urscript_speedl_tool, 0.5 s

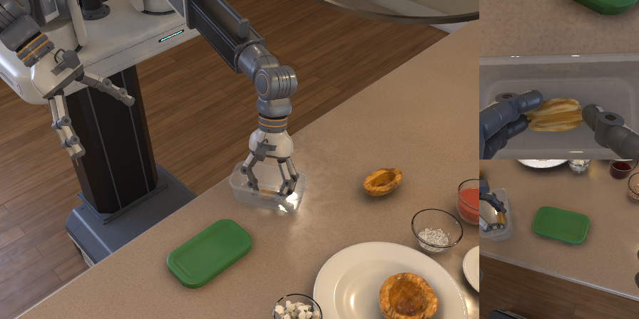R -269 591 752, 57 78 -25, -48 6 -88, 126, tips 0 -75 146, 12 74 147, -12 74 147. L 25 849 822, -9 94 -32, -92 5 40, 38, tips 0 28 146, 12 -21 146, -12 -33 147. Camera 873, -3 67 74, 100 4 0

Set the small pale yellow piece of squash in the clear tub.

speedl(in_tool([0.000, 0.000, 0.000, 0.00, 0.00, 0.00]), a=5) # right
rq_move(0) # right
set_thumb([0.000, 0.000, 0.000]) # right
set_index([0.000, 0.000, 0.000]) # right
set_middle([0.000, 0.000, 0.000]) # right
speedl(in_tool([0.017, -0.004, -0.046, 0.00, 0.00, 0.00]), a=5) # left
rq_move(132) # left
set_thumb([0.000, 0.029, 0.002]) # left
set_index([0.000, -0.034, 0.002]) # left
set_middle([0.000, -0.029, 0.001]) # left
